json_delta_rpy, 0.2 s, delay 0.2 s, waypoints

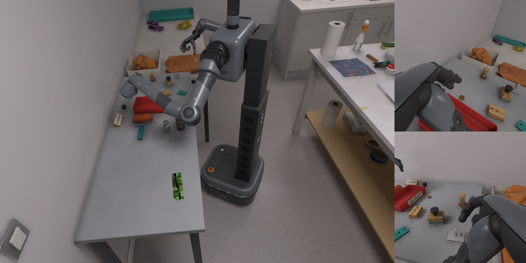R 466 -236 1041, -28 57 -77, 89 46 2, 42, tips 17 3 124, 27 79 112, 6 44 75, -13 40 67. L 482 292 1063, -19 -71 -67, -97 26 0, 96, tips 17 13 122, 29 -106 123, 6 -107 125, -18 -107 121. Base. Camera -394 1221 1873, 36 -62 -69, -89 -45 -6

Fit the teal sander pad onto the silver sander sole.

{"right": {"position": {"x": -15.4, "y": 69.0, "z": -22.5}, "rotation": {"roll": -9.5, "pitch": -4.5, "yaw": 15.4}, "grip": 0.29, "thumb": {"thumb_x": 0.2, "thumb_y": 13.3, "thumb_z": -8.7}, "index": {"index_x": 0.0, "index_y": -4.7, "index_z": -2.6}, "middle": {"middle_x": 0.0, "middle_y": 0.1, "middle_z": -0.6}, "ring": {"ring_x": 0.1, "ring_y": -0.5, "ring_z": -0.4}}, "left": {"position": {"x": 0.1, "y": 0.0, "z": 0.0}, "rotation": {"roll": 0.6, "pitch": 0.3, "yaw": 0.6}, "index": {"index_x": 0.0, "index_y": 0.1, "index_z": 0.0}, "middle": {"middle_x": 0.0, "middle_y": 0.1, "middle_z": 0.0}}}
